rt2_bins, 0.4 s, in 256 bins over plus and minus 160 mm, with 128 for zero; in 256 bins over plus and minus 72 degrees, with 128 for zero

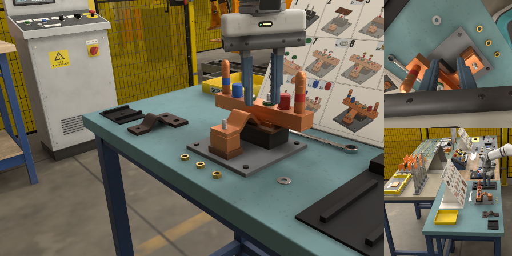R 570 -403 965, 0 -1 -100, -90 44 -1, 29. Base. Camera 253 -817 1120, 40 84 -36, 89 -45 -6

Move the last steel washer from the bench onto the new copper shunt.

0 124 88 83 128 128 59 188 128 128 128
